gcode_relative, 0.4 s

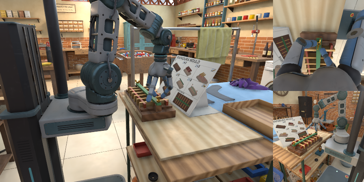R 403 -22 920, 0 1 -100, -75 66 1, 20, tips 0 -19 158, 124 0 138, 0 19 158, -124 0 139. Base. Camera 123 -736 1187, 22 92 -31, 97 -23 -1

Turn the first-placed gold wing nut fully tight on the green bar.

G91 G1 X-0.8 Y0.3 Z-6.7 A0.0 B0.0 C0.0 S20.2
